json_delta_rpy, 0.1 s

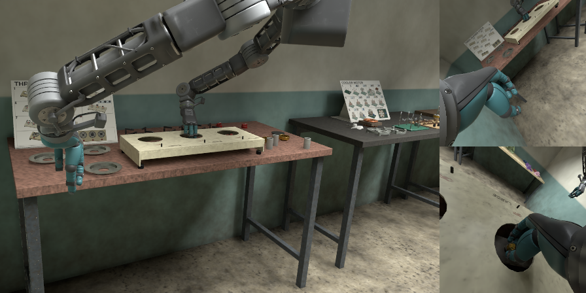R 450 -353 54, 1 1 -100, -44 90 1, 19, tips 15 30 125, 24 64 125, 6 64 125, -10 40 66. L 464 537 178, -1 0 -100, -42 91 0, 27, tips 15 -26 125, 24 -68 125, 6 -68 125, -10 -40 66. Base. Camera 30 1212 490, 17 -95 -27, -98 -20 6

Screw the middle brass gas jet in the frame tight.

{"right": {"position": {"x": 0.6, "y": -0.2, "z": 0.2}, "rotation": {"roll": -0.3, "pitch": -0.2, "yaw": 10.8}}}
